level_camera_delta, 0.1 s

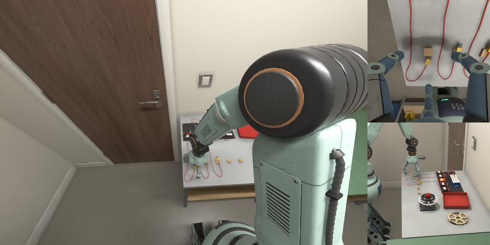R 67 649 278, 0 100 0, 90 0 -43, 104, tips 0 -64 147, 51 29 147, -49 28 147. Base. Camera 688, 0 74 68, 100 0 0

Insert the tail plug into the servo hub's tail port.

R500500500500500500482t500508500i490495500m510494500 B500500500
